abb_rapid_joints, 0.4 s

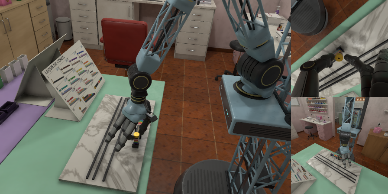R joints -28 30 -5 125 6 24 -32, 538 211 87, 1 0 -100, 64 76 1, 28, tips 0 -27 176, 30 120 161, 0 25 178, -30 124 158. Torso joints 516. Camera 421 944 778, 10 -82 -56, -99 -15 5
MoveAbsJ [-27.8,30.4,-4.7,125.2,6.0,24.2,-31.6], vmax, fine, tool0;
g_MoveTo 28.3;
Set_thumb [0.0,-26.8,176.0];
Set_index [30.3,120.4,160.8];
Set_middle [0.0,24.7,177.7];
Set_ring [-30.3,124.0,157.5];
Set_torso [516.1];

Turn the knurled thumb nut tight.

MoveAbsJ [-28.0,30.5,-5.0,125.1,6.4,24.1,-30.9], vmax, fine, tool0;
g_MoveTo 19.5;
Set_thumb [0.0,-22.7,176.0];
Set_index [30.3,124.7,157.0];
Set_middle [0.0,19.7,178.2];
Set_ring [-30.3,124.6,156.5];
